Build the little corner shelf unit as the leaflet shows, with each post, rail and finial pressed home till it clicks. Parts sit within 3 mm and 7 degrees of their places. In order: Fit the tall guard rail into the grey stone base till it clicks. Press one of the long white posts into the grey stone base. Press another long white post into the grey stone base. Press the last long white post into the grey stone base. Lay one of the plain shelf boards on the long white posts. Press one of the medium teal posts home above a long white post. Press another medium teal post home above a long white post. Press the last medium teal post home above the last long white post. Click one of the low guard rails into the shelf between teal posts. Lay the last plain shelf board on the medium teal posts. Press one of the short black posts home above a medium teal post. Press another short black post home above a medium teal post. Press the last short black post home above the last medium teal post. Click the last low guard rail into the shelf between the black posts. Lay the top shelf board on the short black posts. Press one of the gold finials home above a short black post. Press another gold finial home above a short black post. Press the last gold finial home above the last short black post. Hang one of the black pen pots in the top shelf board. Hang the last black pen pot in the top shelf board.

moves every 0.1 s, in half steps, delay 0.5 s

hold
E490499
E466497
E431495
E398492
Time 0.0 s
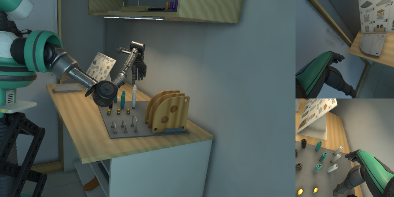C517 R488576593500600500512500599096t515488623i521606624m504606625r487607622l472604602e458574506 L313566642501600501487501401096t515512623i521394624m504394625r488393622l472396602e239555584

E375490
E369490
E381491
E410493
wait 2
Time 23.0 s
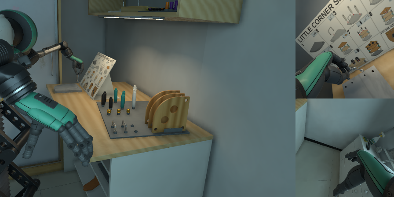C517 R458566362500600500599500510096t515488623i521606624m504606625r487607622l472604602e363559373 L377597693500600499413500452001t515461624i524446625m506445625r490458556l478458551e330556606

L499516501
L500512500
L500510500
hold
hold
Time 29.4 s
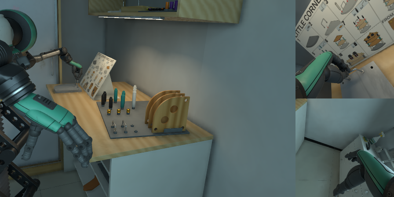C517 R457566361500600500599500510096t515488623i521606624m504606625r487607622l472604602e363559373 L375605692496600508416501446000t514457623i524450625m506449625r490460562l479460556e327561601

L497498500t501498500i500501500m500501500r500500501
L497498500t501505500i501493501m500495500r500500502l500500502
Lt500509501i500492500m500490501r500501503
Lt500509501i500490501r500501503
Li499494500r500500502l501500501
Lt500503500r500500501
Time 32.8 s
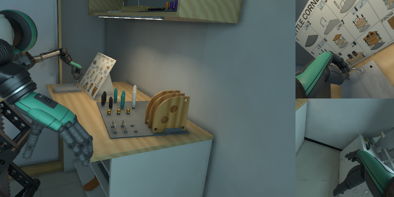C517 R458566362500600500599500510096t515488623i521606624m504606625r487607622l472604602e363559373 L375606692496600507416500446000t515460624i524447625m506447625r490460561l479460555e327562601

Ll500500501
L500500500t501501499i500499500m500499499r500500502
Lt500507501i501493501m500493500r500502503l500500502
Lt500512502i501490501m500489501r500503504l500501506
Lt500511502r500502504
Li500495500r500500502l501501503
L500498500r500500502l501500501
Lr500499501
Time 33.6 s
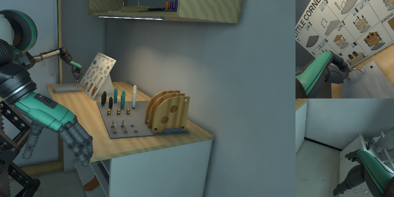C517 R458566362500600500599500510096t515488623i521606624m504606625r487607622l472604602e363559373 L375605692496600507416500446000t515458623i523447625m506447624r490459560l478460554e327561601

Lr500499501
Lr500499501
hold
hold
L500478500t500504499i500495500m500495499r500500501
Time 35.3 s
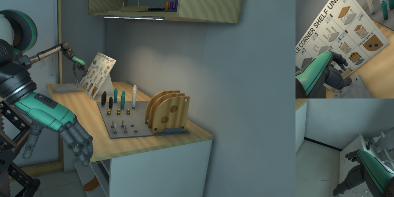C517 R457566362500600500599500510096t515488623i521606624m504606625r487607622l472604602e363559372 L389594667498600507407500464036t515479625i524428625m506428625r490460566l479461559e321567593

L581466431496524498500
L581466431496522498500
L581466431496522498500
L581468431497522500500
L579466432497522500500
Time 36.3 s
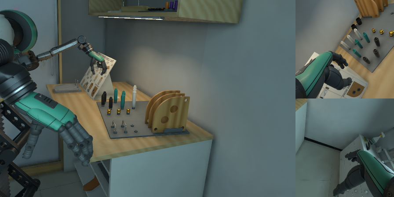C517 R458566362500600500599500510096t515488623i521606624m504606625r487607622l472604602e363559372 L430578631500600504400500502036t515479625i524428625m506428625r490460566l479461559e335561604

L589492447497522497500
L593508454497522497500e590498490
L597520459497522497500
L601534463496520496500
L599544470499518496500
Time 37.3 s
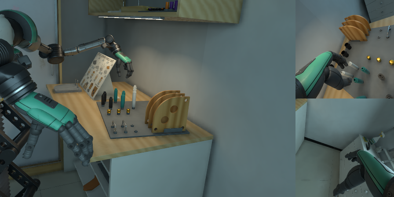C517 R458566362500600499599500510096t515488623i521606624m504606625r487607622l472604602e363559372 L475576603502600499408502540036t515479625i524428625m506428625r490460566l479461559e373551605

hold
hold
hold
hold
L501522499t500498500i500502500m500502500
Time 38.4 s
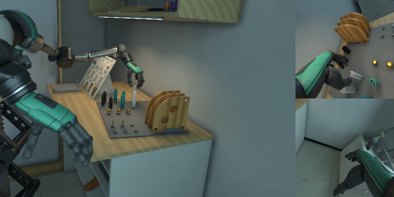C517 R458566362500600500599500510096t515488623i521606624m504606625r487607622l472604602e363559372 L487589599503600499412503548034t515478625i524429625m506429625r490460566l479461559e385554596

hold
hold
Lt500496500i500502500m500503500
Lt500494500i500505500m500505500
Lm500505500
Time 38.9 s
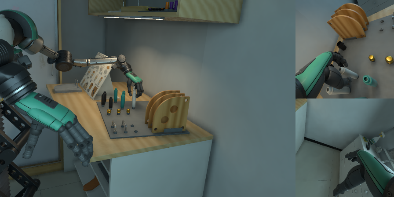C517 R458566362500600500599500510096t515488623i521606624m504606625r487607622l472604602e363559372 L488603599503600498412504548032t515477625i524430625m506430625r490460566l479461559e385558594

Lt500495500i500505500m500505500
Lt500495500i500505500m500505500
Lt500495500i500505500m500505500
Lt499500500i500505500m500501500
Lt500497499i500501500m500501499
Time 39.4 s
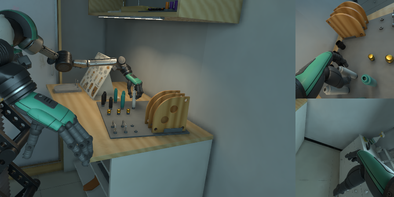C517 R458566362500600500599500510096t515488623i521606624m504606625r487607622l472604602e363559372 L488604599504600498412504548023t515472625i524434625m506434625r490460566l479461559e385558593

Lt500492497i499502499m500503498r500500499l500500499
Lt501487496i499503498m500505498r500500497l500500497
Lt501487496i499505498m500506498
Lr500500497
Lm500507498r500500497l501499498
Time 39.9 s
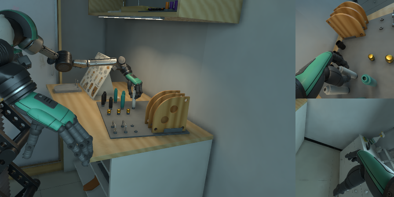C517 R458566362500600500599500510096t515488623i521606624m504606625r487607622l472604602e363559372 L488604599504600498412504548017t515470625i524439626m506437626r490460566l479461559e385558594

Ll501499498
Lr500500497l501499498
Lr500500497l500500498
L499490499
L497472500r500499497l500500498
L491456502500498500500
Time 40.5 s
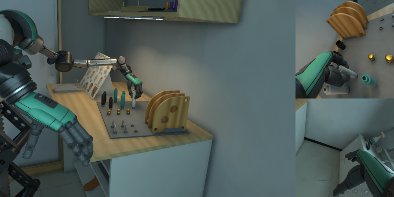C517 R458566362500600500599500510096t515488623i521606624m504606625r487607622l472604602e363559372 L488604599504600498412504548015t515468624i524438625m506438625r490460562l479460556e385558594

L481448503500494500500
L466440504499490501500r499499499l500499499
L450424507499484501500
L439412509500480500500
L434408510500480500500r500498499
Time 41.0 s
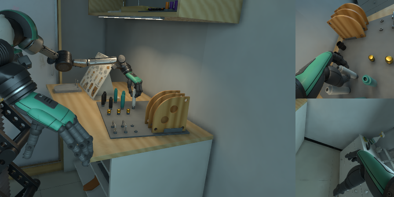C517 R458566362500600500599500510096t515488623i521606624m504606625r487607622l472604602e363559372 L487599599504600498412504547015t515468624i524438625m506438626r490459557l479460552e384557595

L431410513499478501500
L425416518499474501500
L416430526499470501500
L410448534500468503500
L408470541500466503500
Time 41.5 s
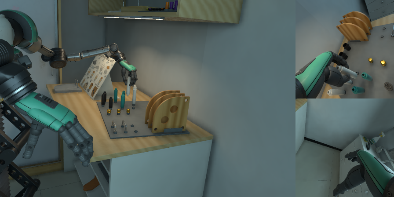C517 R458566362500600500599500510096t515488623i521606624m504606625r487607622l472604602e363559372 L475580602505600499406505534015t515468624i524438625m506438626r490458556l478458551e370554604

L411490547499464501500
L412512554499462501500
L413528562499462501500
L413540567500462503500
L413544567500460503500
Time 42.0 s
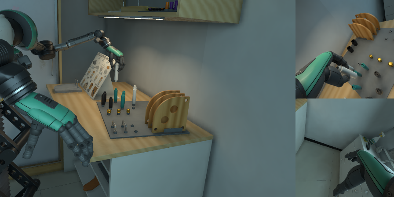C517 R457566362500600500599500510096t515488623i521606624m504606625r487607622l472604602e363559372 L454564610505600500400505508015t515468624i524438625m506438626r490457556l478458551e350546612

L414544566501460501500
L414544566501460501500
L414544566501462501500
L415544567499462501500
L414544569499462501500
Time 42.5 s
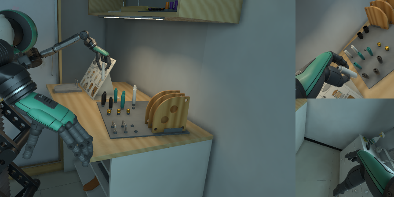C517 R458566362500600500599500510096t515488623i521606624m504606625r487607622l472604602e363559372 L432571625505600501403505475015t515468624i524438625m506438626r490457556l478458551e333561603

L415544570501460501500
L419540575501460501500
L423536582500460500500
L430530589500460500500
L438524596501462501500e501494507
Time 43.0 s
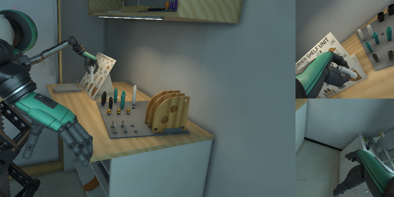C517 R458566362500600500599500510096t515488623i521606624m504606625r487607622l472604602e363559372 L410582641504600502417504445015t515468624i524438625m506438626r490457556l478458551e321569591

L445520597501464501500e507490517
L448518595501466501500e513490521
L462524574500472500500e513496515
L479532543501484499500t502489497m500507496
L492532515501494501500
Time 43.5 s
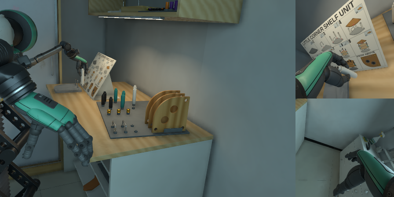C517 R457566362500600500599500510096t515488623i521606624m504606625r487607622l472604602e363559372 L391590661503600503440504420015t515468624i524438625m506438626r490457556l478458551e318572587

L499518501501498501500
L500504500
hold
hold
L498514504499500499500t499489497m499506498
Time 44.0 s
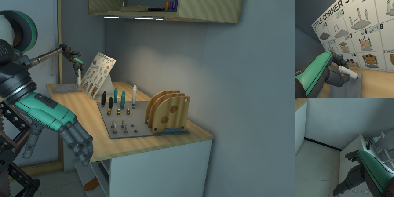C517 R458566362500600500599500510096t515488623i521606624m504606625r487607622l472604602e363559372 L383597676502600504456504410015t516468624i524438625m507438625r490457556l478458551e321571590

L497528508496500498500
L495528507
L498518504
L500514500
L500512500
hold
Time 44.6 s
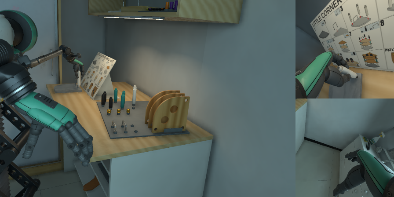C517 R458566362500600500599500510096t515488623i521606624m504606625r487607622l472604602e363559372 L383599677502600503457504410015t516468624i524438625m506438625r490457556l478458551e321571589

L500502500
hold
hold
L500506500t501480493i498510497m500510496r500500501
L500512500t503469487i497515494m500515493
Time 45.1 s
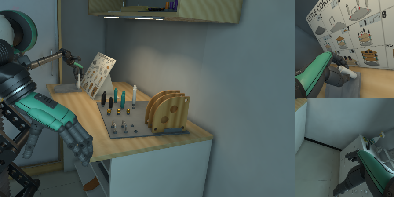C517 R458566362500600500599500510096t515488623i521606624m504606625r487607622l472604602e363559372 L382604677502600502457503410015t516468624i524439625m506438625r490457556l478458551e321572589

L500516500t504465484i497517493m499517492
L500518500m499517492
L499524501r500500499
L497528500
hold
L497526503
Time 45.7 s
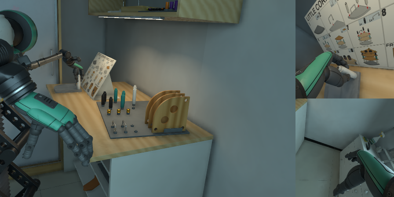C517 R457566362500600500599500510096t515488623i521606624m504606625r487607622l472604602e363559372 L383605677502600502457503410013t516467624i523439625m506439625r490457557l478458551e321572589

hold
hold
L497516503
L499508501
L500502503
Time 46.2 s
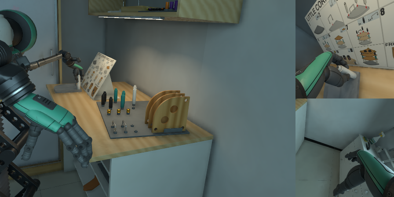C517 R457567361500600500599500510096t515488623i521606624m504606625r487607622l472604602e363559372 L383605677503600503456504410012t516467624i523440625m505440624r490457556l478459551e322572588

L500496503
L499494501t504465483m500515493
hold
hold
L500498503t503473489i498512496m501512495
L500500503t501490498i499504499m501504499
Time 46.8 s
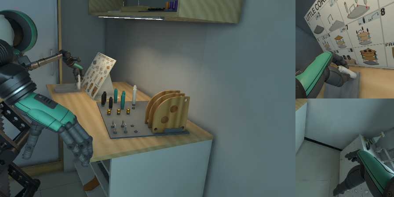C517 R458566362500600500599500510096t515488623i521606624m504606625r487607622l472604602e363559372 L383605677502600502456503410013t516467624i523440625m505440624r490457556l478459551e321572588

Lt500501500i500499500m500499500
Lt500501500i500499500
Lt500501499i500498499m499498499
Lt500501500i500498500m499498500
Lt499505499i500494500m500494500r500501501l500501501
Lt499510500i500491501m501491501r500503503l500501504
Lr500502506l500501503
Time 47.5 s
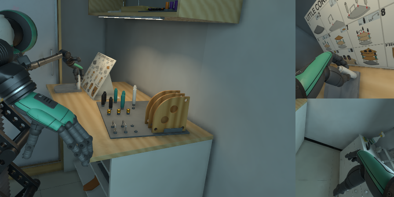C517 R458566362500600500599500510096t515488623i521606624m504606625r487607622l472604602e363559372 L383605677502600502457503410016t516469625i523438625m505438625r490457556l478459551e321572588

Lt500504500m501495500r500501504l501501506
Lm501498500r500500503
L501488499t500499500r500500502l501501504
L501464499r500500502
L505436493r500500502
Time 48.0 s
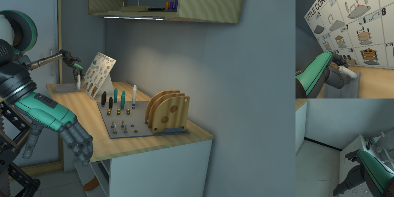C517 R458566362500600500599500510096t515488623i521606624m504606625r487607622l472604602e363559372 L382605677502600502457503410032t515477624i523430625m505431625r490459558l478460554e321572588

L509412484r500500502
L522410462499502501500r500500502
L538426434
L552444417499504501500e499496501
L562454410500504500500
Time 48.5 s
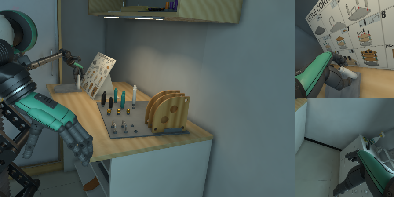C517 R458566362500600500599500510096t515488623i521606624m504606625r487607622l472604602e363559372 L383601677502600502457503410036t515479624i523428625m506428625r490460563l479461559e321571590

L570458413500504500500
L578466420499504501500
L587472426499504501500
L593478433499504501500
L596480436500504500500
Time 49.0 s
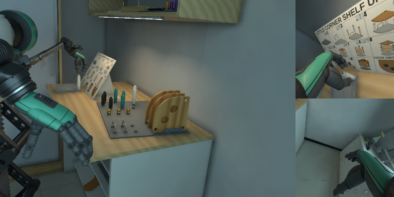C517 R458566362500600500599500510096t515488623i521606624m504606625r487607622l472604602e363559372 L391582664502600502455503411036t515479624i523428625m506428625r490460566l479461559e321569591

L597482440499504499500
L597484440499504499500e561464542
L597484440
L597482440500504500500
L598482442
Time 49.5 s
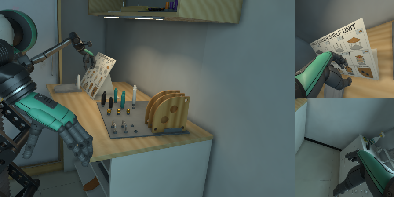C517 R458566362500600500599500510096t515488623i521606624m504606625r487607622l472604602e363559373 L413574645501600503453503412036t515479624i523428625m506428625r490460566l479461559e331566598

L598486445499504499500
L599492449
L602502455499504499500
L607516461
L609532470500504497500
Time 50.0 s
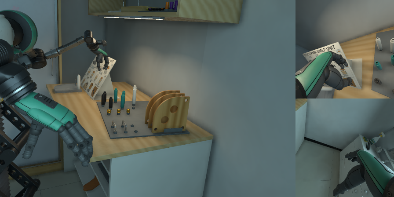C517 R458566362500600499599500510096t515488623i521606624m504606625r487607622l472604602e363559372 L438570630501600503450503414036t515479624i523428625m506428625r490460566l479461559e349555608

L607548479500504497500
L601558488500504497500
L595560493500504497500
L575556494
L544550495
